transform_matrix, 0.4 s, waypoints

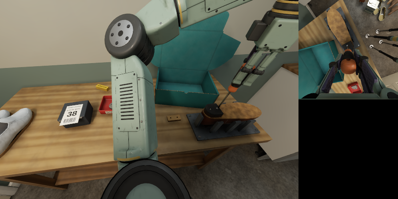R 500 -314 310, 2 -3 -100, -89 45 -3, 31. Base. Head -4 46. Camera 236 -5 498, 69 -5 -72, -7 -100 0
matrix: -0.452 -0.892 0.024 0.500 -0.892 0.452 -0.027 -0.314 0.014 -0.034 -0.999 0.310; gripper: 0.031
base: 0.000 0.000 0.000
head: -0.068 0.804

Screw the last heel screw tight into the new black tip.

matrix: 0.451 -0.892 0.031 0.501 -0.892 -0.452 -0.028 -0.316 0.039 -0.015 -0.999 0.310; gripper: 0.022
head: -0.071 0.802
